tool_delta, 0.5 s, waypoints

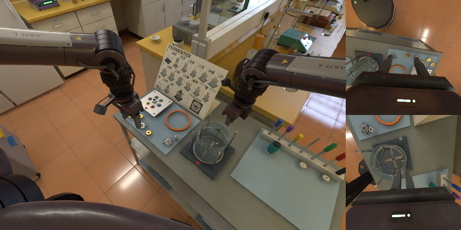R 229 519 385, -5 100 7, 78 -1 63, 11. L -153 477 360, 0 100 0, -79 0 61, 61. Base. Camera 750, 0 78 63, 100 0 0

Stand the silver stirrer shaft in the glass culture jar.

R395602490496516527507 L500500500500500500500 B500500500
